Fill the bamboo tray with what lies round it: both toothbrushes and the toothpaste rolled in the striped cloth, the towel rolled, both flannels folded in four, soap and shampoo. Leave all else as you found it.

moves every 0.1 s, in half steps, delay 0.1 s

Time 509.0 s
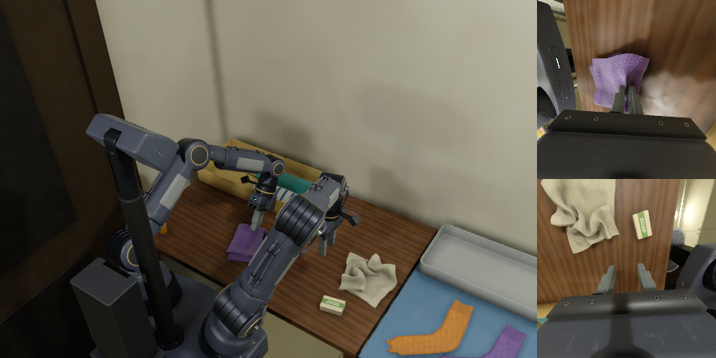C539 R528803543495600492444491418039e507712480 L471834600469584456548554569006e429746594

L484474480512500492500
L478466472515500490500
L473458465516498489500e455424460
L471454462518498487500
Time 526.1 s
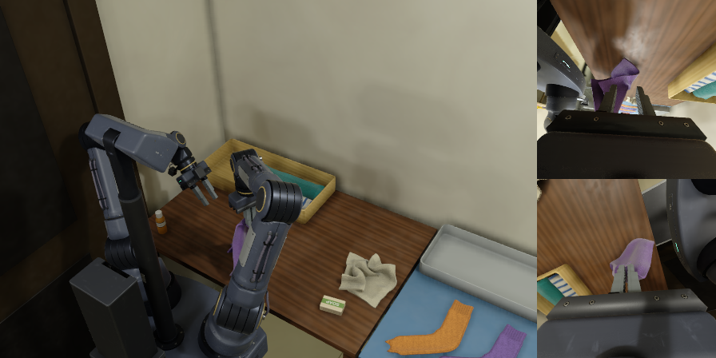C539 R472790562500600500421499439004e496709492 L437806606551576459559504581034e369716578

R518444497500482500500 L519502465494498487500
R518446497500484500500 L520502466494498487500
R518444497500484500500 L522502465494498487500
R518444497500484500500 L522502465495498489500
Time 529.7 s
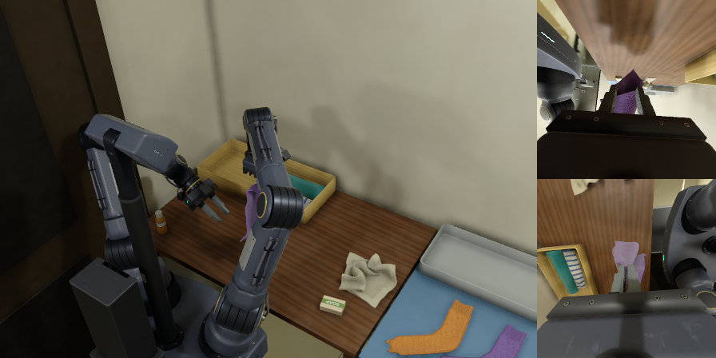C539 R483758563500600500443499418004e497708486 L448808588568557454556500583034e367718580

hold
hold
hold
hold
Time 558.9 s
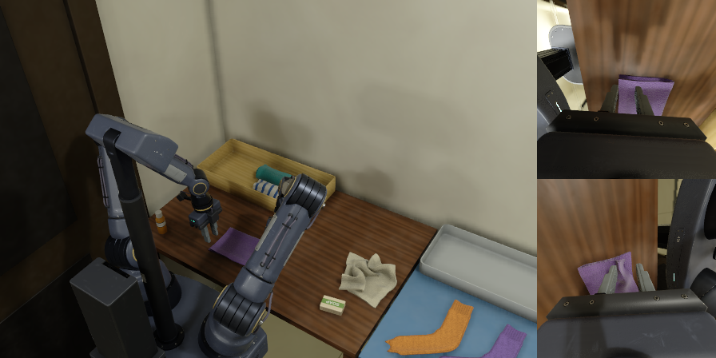C539 R487828562472587460444451433034e512731523 L435829588509599495557499582030e378714576

R501488502504516488500 L494472519
R501490502504518488500 L492472523
R501490502503520486500 L489470527499500498500
R502490503504522485500 L488468532
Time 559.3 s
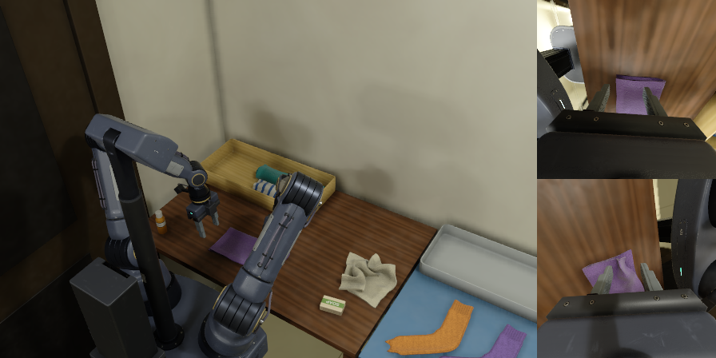C539 R487826563475590465433458439050e509727520 L434824591509599494557500582060e374713574

R501490504504524485500 L488470532
R501492502504526485500 L490472534499500498500
R499492503504528485500 L490472534
R499494503504528485500 L490474534
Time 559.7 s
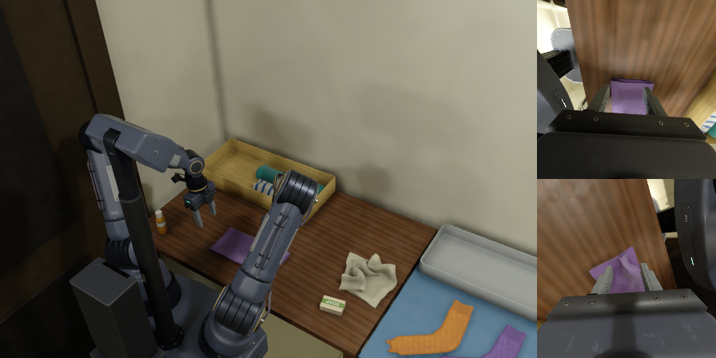C539 R488824564480594471419467451050e506723517 L431818598511599493557500582060e371712571

R499494503504528485500 L490478531500500500500
R501494502505528487500 L491480528
R501496502506528488500 L493482525499500498500
R500496500505526489500 L494484519
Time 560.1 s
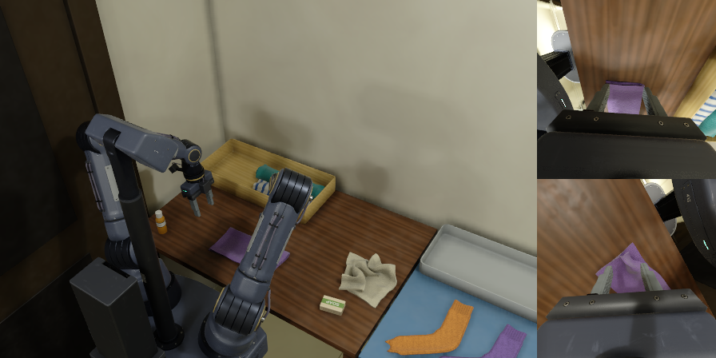C539 R488823565484596478408478468050e503720515 L429813606511599493557500582060e369712571

R497498499503526491506 L493490515500500500510
R498498501503526491500 L495492511
R498500501503526491500 L497494507
R496502501505526489500 L498494504
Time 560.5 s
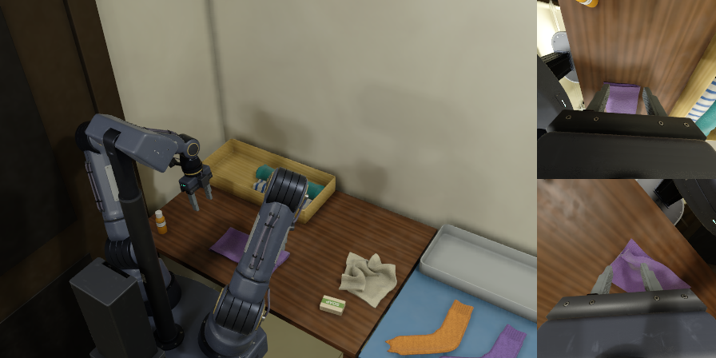C539 R488823565488598484402486486050e500718513 L428811609512599492557500582063e369712571

R496502501506530491500 L496494505
R496504501504530492500 L496494505
R497504502504532492500 L498494504
R495506503504532492500 L498496504
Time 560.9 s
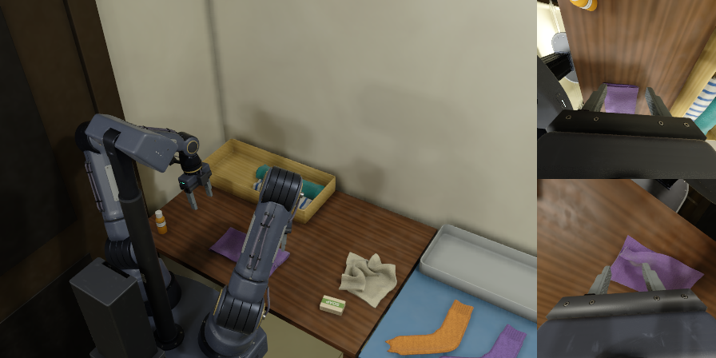C539 R487824566491599489401492506056e497716512 L428810611512599492557500582070e369712571

R496506501504532492500 L498496504
R494506502505530494500 L497496502
R495506503505528494500 L497496502
R497506502505528494500 L497496502
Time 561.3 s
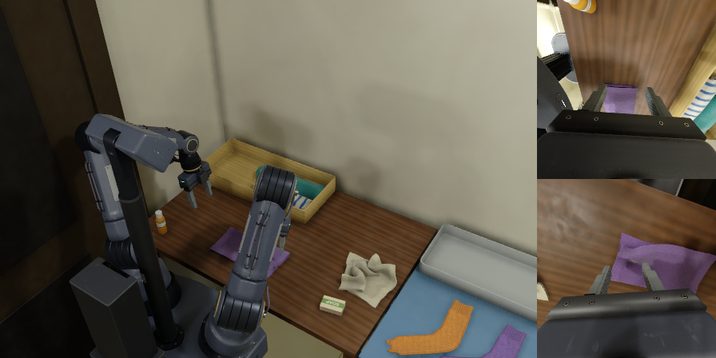C539 R486825567495600493404497528056e493714512 L427809612512599492557500582070e369712571

R496506501505526494500 L499496503
R496506501505524497500 L498496501
R496506501505522497500 L498496501
R497506502503518498500
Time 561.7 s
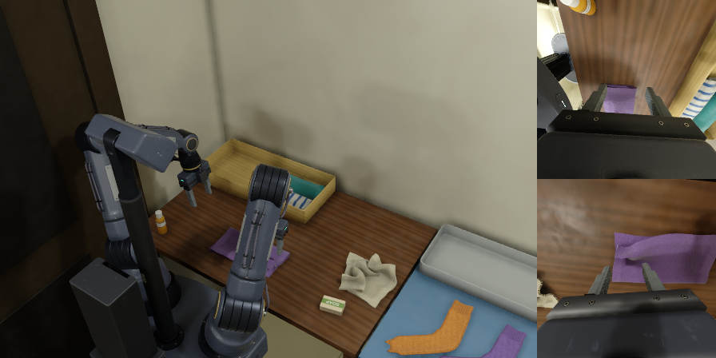C539 R485827568498600498411499546056e490713513 L427808613512599492557500582070e369713572

R496504501503514498500
R497502499502510499500 L499498498
R499500498502506499500
hold
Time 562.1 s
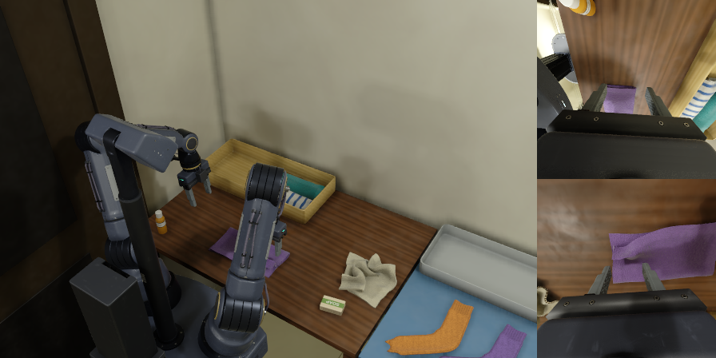C539 R484828568499600500417500556056e488713513 L427808613512599492557500582070e369713571

R501498497500502500500
hold
hold
R502506499500500500492
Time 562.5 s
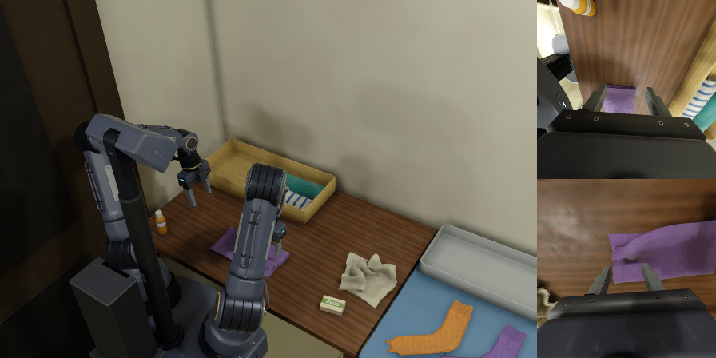C539 R484828568499600500418500557056e488713513 L427808613512599492557500582070e369713571

R503514501
R506524501
R506530501502498499500
R506532501
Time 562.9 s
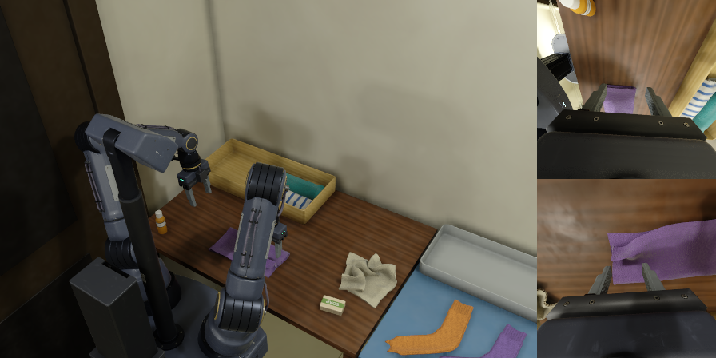C539 R485831569499600500418500557048e488714516 L427808613512599492557500582070e369713571

R503530501
R503526501
R502524499
R502520499
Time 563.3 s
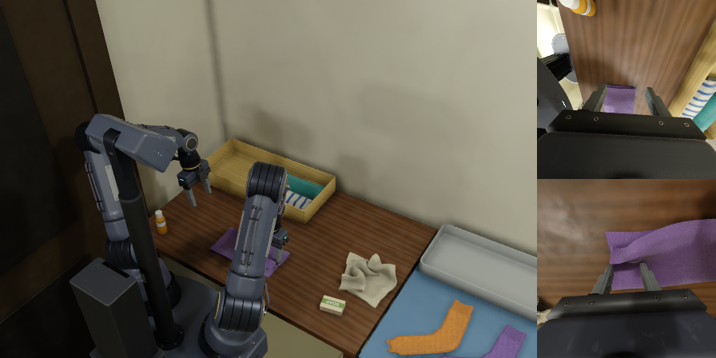C539 R486837569500600500417500556048e488717520 L427808613512599492557500582070e369713571

R501514497
R499506498
hold
hold
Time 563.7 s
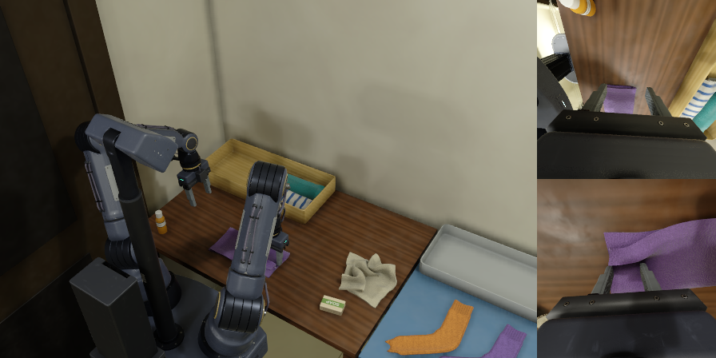C539 R486841569500600500417500556048e488719523 L427808613512599492557500582070e369712571

R501500497
R501504497
hold
R499504498
R499504498500500500496
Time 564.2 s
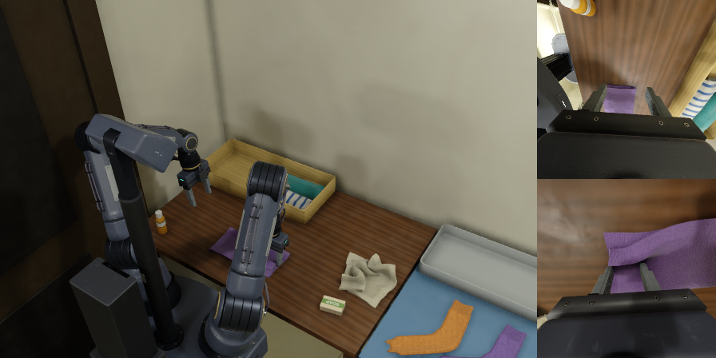C539 R486841569500600501417500556048e488719523 L427808613512599492557500582070e369712571

hold
R501504497500500500496
hold
R501506497
hold
R501504497500500500495
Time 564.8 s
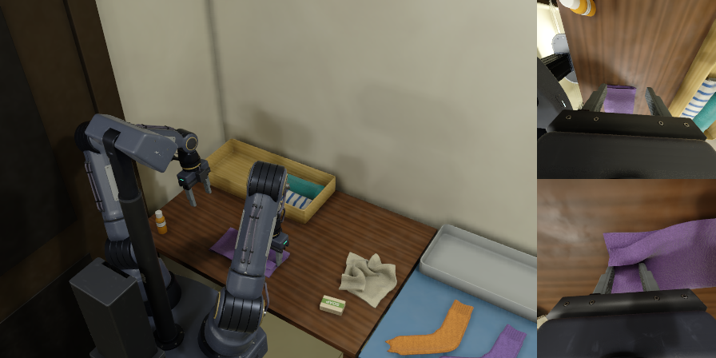C539 R486841569500600501417500556044e488719523 L426808613512599492557500582070e369713571

R501506497
hold
hold
R501506497499500498496
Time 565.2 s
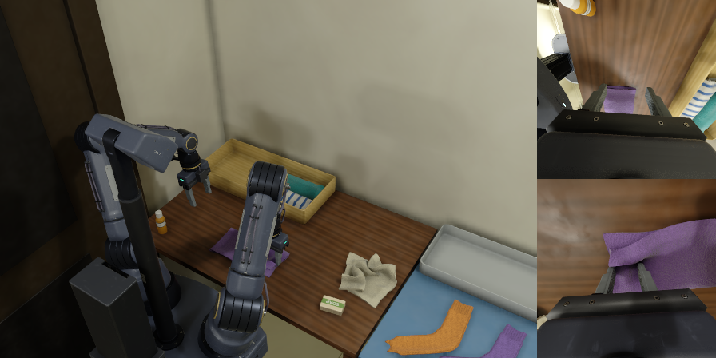C539 R486841569500600501417500556040e489719523 L426808613512599492557500582070e369713572

hold
hold
hold
R501504497500500500495
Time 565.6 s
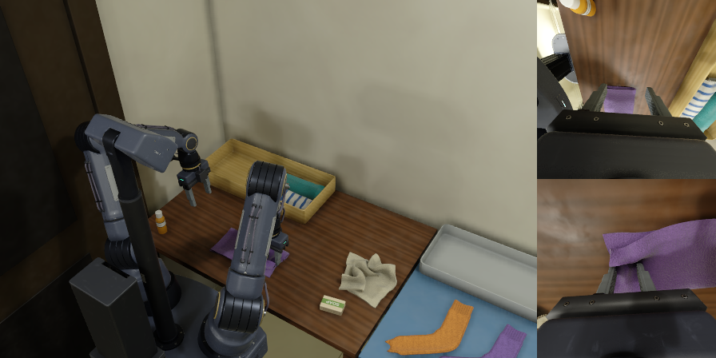C539 R486841569500600500417500556036e488719523 L426808613512599492557500582070e369713572

R501506497
hold
hold
R501506497500500500495
hold
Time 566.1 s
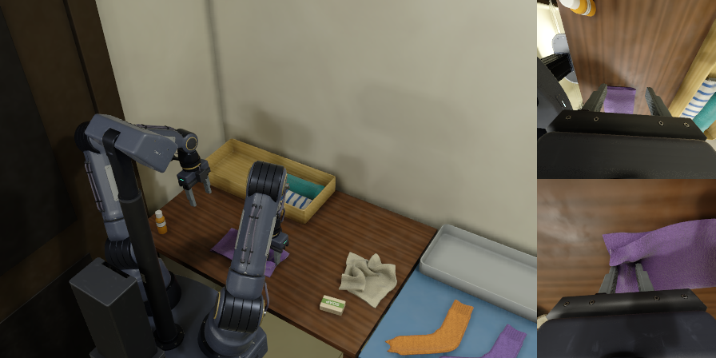C539 R486841569500600501417500556032e488719523 L426808613512599492557500582070e369713572

hold
hold
R501506497500500500495
hold
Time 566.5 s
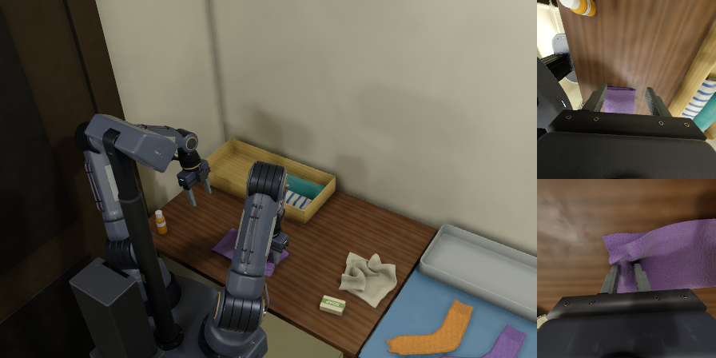C539 R486841569500600501417500556024e488719523 L426808613512599492557500582070e369713572

hold
hold
R502506496499502498496
hold
hold
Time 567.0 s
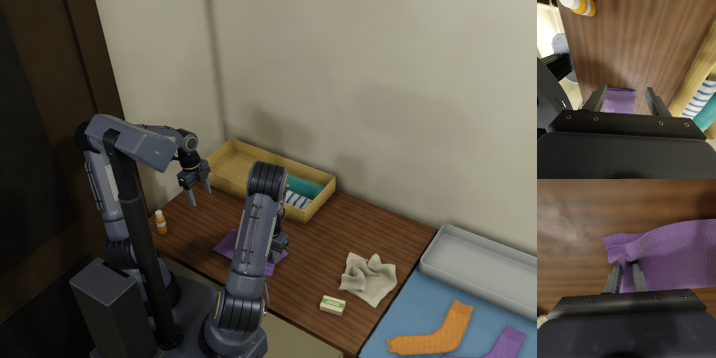C539 R486841569500600501418500557021e488719523 L426808613512599492557500582070e369713572

hold
R501506497500500500493
hold
R501506494500500500494
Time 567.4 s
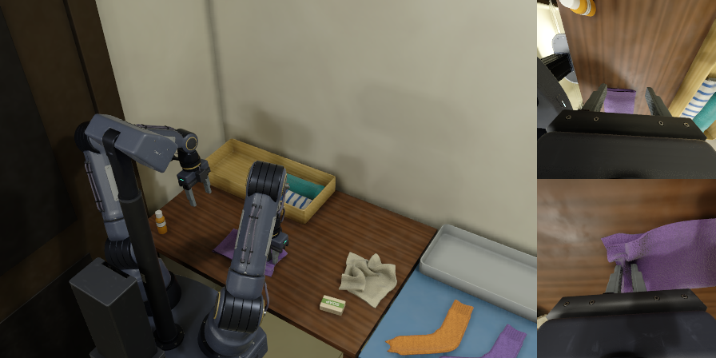C539 R486841570500600501418500557016e488719523 L426808613512599492557500582070e369713572

hold
R501506494500500500496
hold
R501506497497498499496
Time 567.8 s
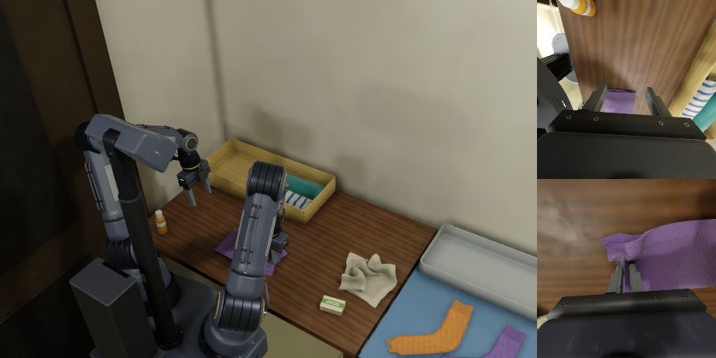C539 R486841569500600501418500557011e488719523 L426808613512599492557500582070e369713572

hold
R499506496500500500500
hold
R501506497500500500497
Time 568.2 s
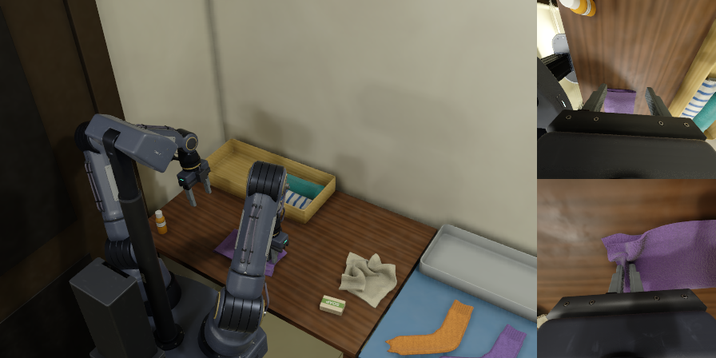C539 R486841569500600500418500557010e488719523 L426808613512599492557500582070e369713571

R501506497500500500497
R499506496500500500497
hold
R501506497500500500497
R501504497 L500498500
R498500497 L498498501
R494492499498498501497 L497498502
R491482501 L495496503
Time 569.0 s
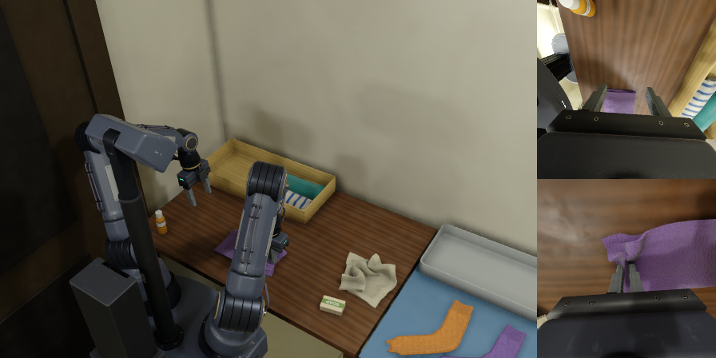C539 R486841569500600501418500557010e488719523 L426808614512599492557500582070e369713572

R491474504500500500497 L493496507
R487472506 L492496510
R486472507499500498500 L489494512501500502500
R484474509 L490494514
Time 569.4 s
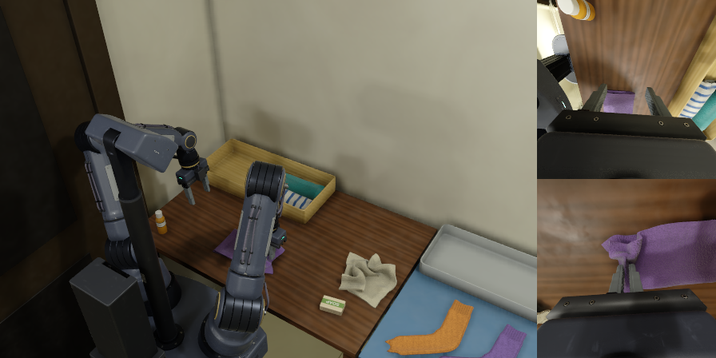C539 R484836570500600500418500557009e487717521 L425808615512599492557500582070e368713572

R484476509498500497500 L489494515501500502500
R482476510498500497500 L487494516501500502500
R479478512497500495500 L485492517
R477480513497500495500 L486492519501500502500
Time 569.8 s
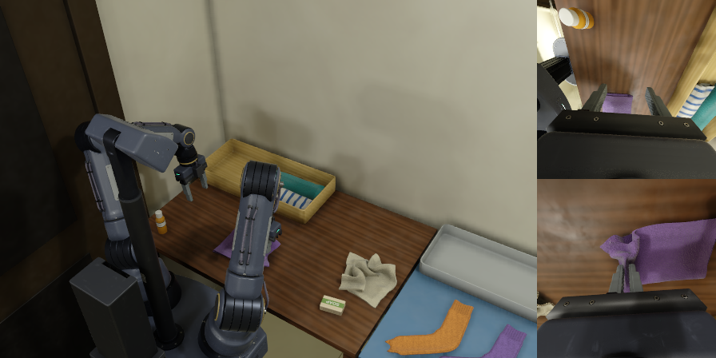C539 R481831573502600498418503557009e484716520 L423807619510599493557500582070e368713572

R479482512497500495500 L486492519
R478484510497500495500 L486494519501500502500
R476484512497500495500 L485494517
R477486513497498495500 L485494517501500502500
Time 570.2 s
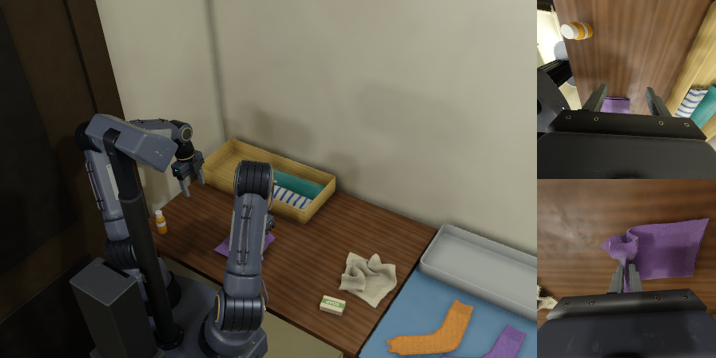C539 R476828576506600496418507557009e480716521 L420805623509599493557500582070e368714573

R477488513495498493500 L485492517502500503500
R477492513494500492500 L490492517
R476494512494500492500 L490494514
R477498513494500492500 L489494512
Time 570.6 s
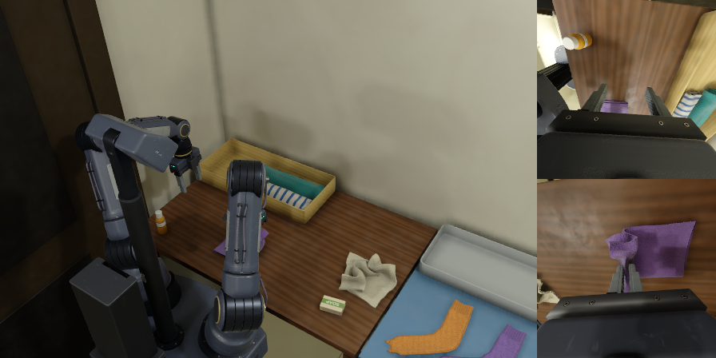C539 R471825579510599492418513556009e475717524 L417804627508600494557500582070e368714574

R479502512493500490497 L490494510
R479506512492500488500 L494494509501500502500
R478506510494500487500 L497496507
R478508510494500487500 L498498504
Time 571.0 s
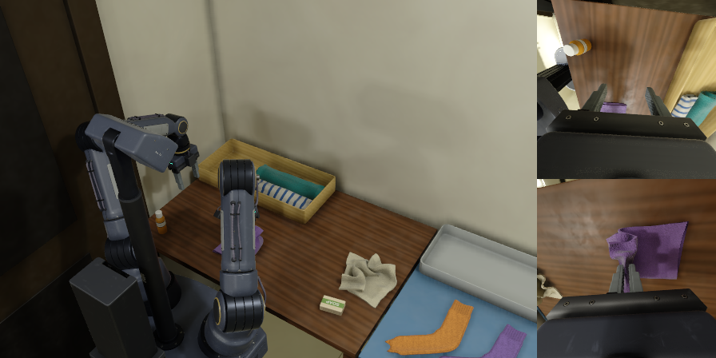C539 R466826582517598487419521555009e468720529 L415803630508600494557500582070e368714575

R481510511492500488500 L497498499
R481512511492500488500
R481514511491500487500
R481516508491500487500
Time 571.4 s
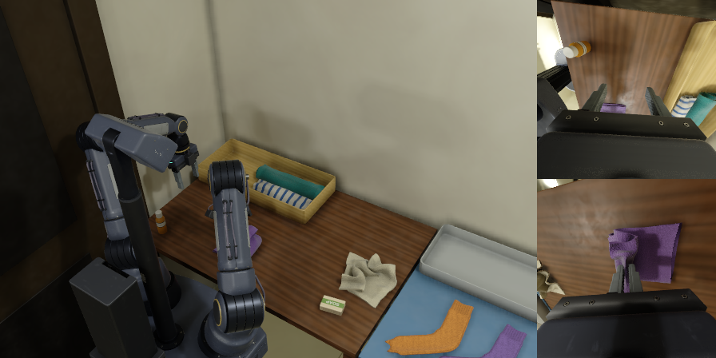C539 R462828585525595482422531554008e461724534 L414803631507600495557500582070e368715575

R486516507492500488500
R489512505494500492500
R492506503497500495500
R497502499
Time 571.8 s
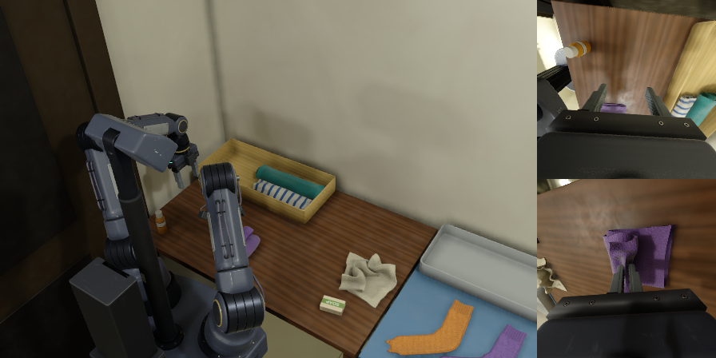C539 R459831587533592477424540552008e455730539 L414803631507600495557500582070e368715575

hold
hold
hold
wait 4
R499500498499500496500 L499496498
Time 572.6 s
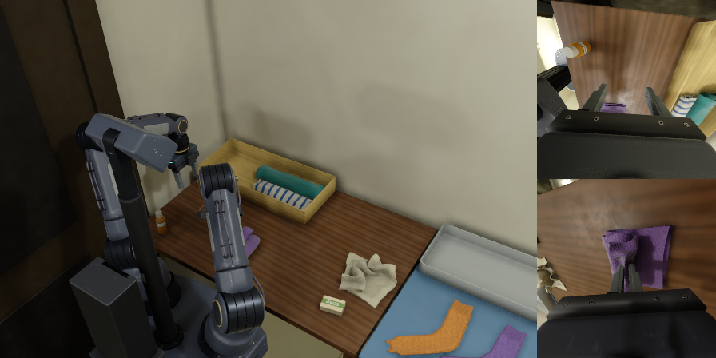C539 R458832587533591476425541552008e454731540 L414803631507600495557500582070e368715575

R496500501498500494500 L500496500
R492504503495500493500 L499494503503500501500
R489506505494500492500 L498492504
R488508504495500489500 L496490505501500502500
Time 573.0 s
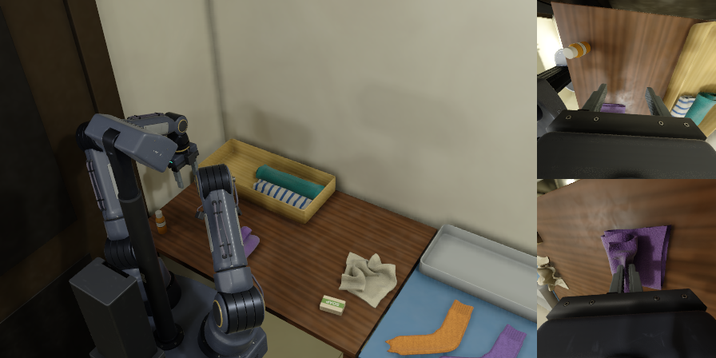C539 R457832588537590474426545551008e452733541 L414803632507600495557500582070e368715575

R490506502495500489500 L495490506502500503500
R492506503493500490500 L497490507
R494508502493498490500 L499488506
R494506502493498490500 L497490507501500502500
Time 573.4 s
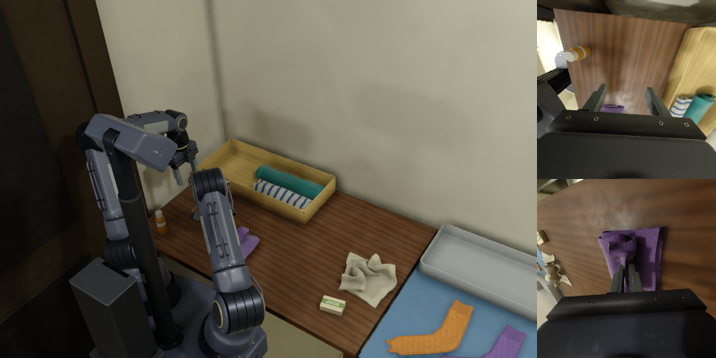C539 R455834589543585471430552549008e447738544 L413801634505600497557500582070e368715575

R496506501493500490500 L496490505
R497504499494500492500 L499492503501500502500
R497504499495500493500 L500496500
hold
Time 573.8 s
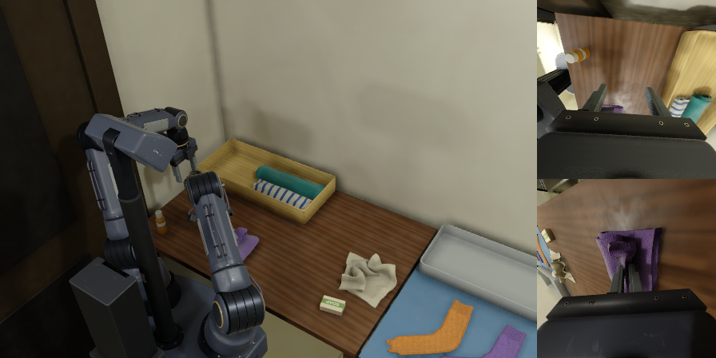C539 R454835590548581467433558546008e444743546 L413799635505600497557500582070e368715575

R501500497 L499498498
hold
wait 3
L502498496
hold
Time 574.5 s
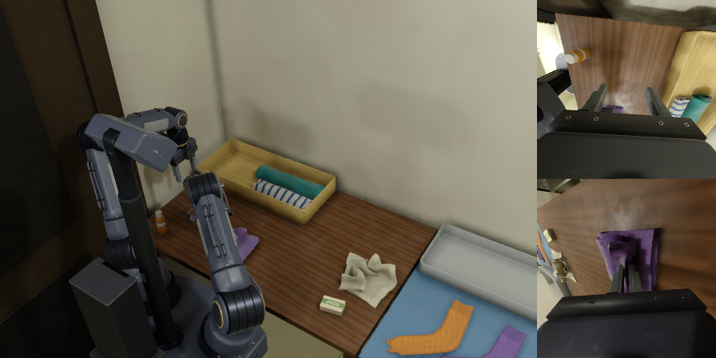C539 R454836590549581467434559545008e443744547 L413799635504600497557500582070e369715576

L502496496
hold
hold
hold
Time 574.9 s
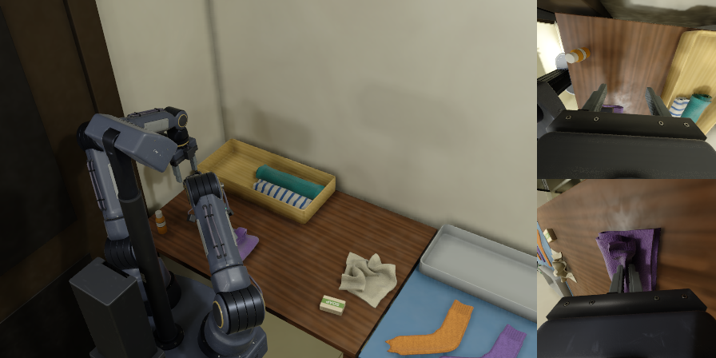C539 R454836590549581467433559546008e443744547 L413799635504600497557500582070e369715575

R501500497500500500528
hold
R499498498501500502500
hold
R499498498501500502500
R501500497501500502500
R502498499
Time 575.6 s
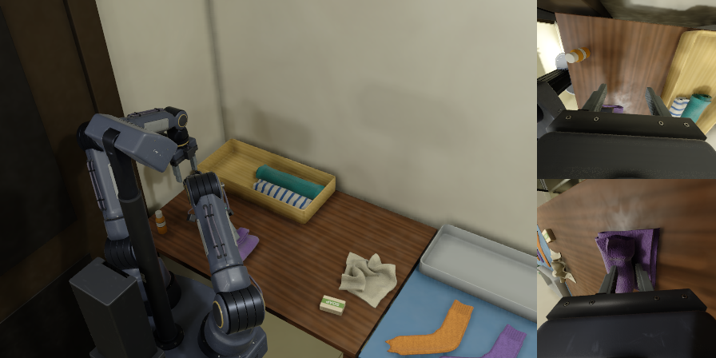C539 R453836590548581467433558546036e443744546 L413799635504600497557500582070e369715575

R502498499503500501500
hold
hold
hold
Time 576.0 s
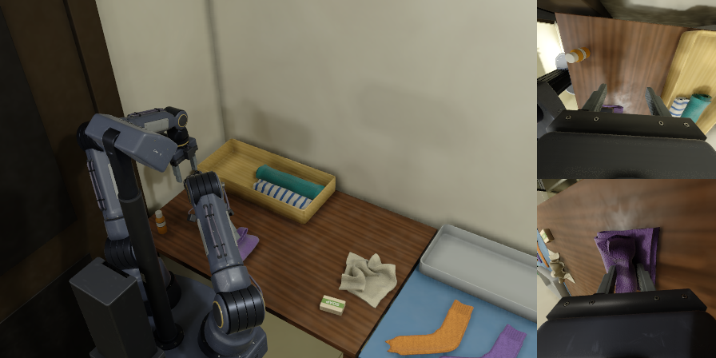C539 R453836590548582468433557547036e444743546 L413799635504600497557500582070e369715575

R497498499502502503500
R492498503503502505500
R487496506507500510500
R481496508509500513500
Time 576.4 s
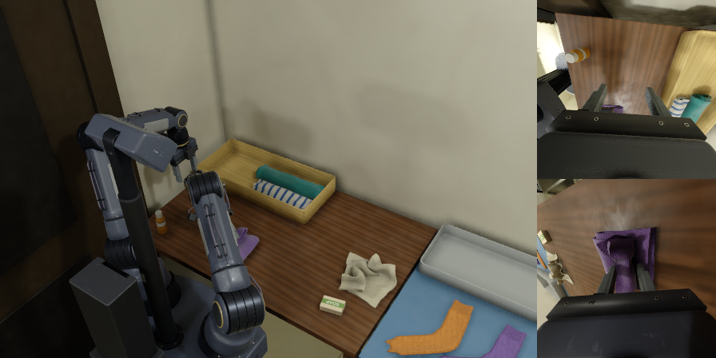C539 R452836591545584469432555548036e444743546 L413799635504600497557500582070e369715575

R480496509509500516500
R479498512509500516500
R479498515510500515500
R476498514511500516500
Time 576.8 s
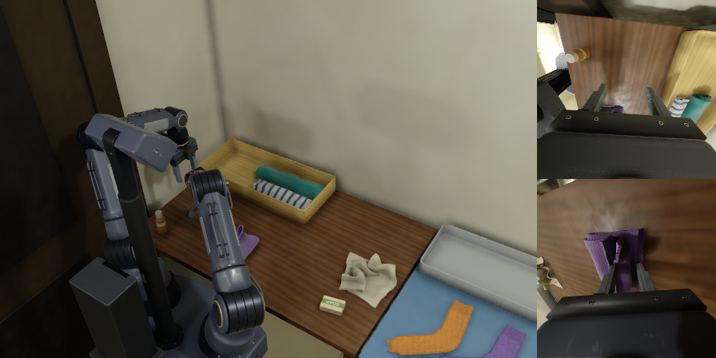C539 R448835593536590475426544551036e447740545 L413799635504600497557500582070e369715575

R474496515511500516500
R473496517513500518500
R474496515513500515500
R479494512510500515500
